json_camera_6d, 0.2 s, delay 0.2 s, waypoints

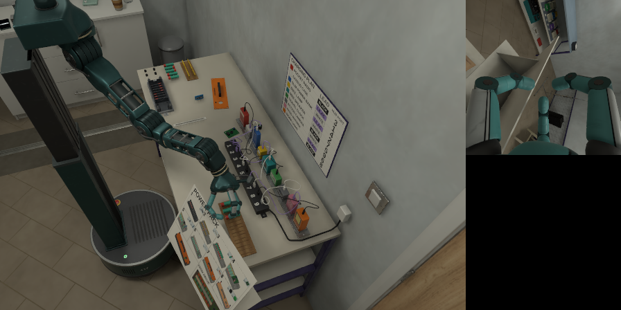R -14 213 1115, 13 98 -15, -62 -4 -79, 32, tips 0 -24 136, 21 12 137, -21 12 136. Base. Camera 1298, 1 -64 -77
{"arm": {"position": [-0.014, 0.213, 1.115], "rotation": [0.778, -0.194, -0.598, -0.616, -0.045, -0.787], "gripper": 0.032, "thumb": [0.000, -0.024, 0.136], "index": [0.021, 0.012, 0.137], "middle": [-0.021, 0.012, 0.136]}, "base": [0.000, 0.000, 0.000]}

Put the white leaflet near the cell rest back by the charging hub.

{"arm": {"position": [-0.025, 0.237, 1.116], "rotation": [0.692, -0.077, -0.717, -0.718, 0.030, -0.696], "gripper": 0.032, "thumb": [0.000, -0.024, 0.136], "index": [0.021, 0.012, 0.137], "middle": [-0.021, 0.012, 0.136]}, "base": [0.000, 0.000, 0.001]}
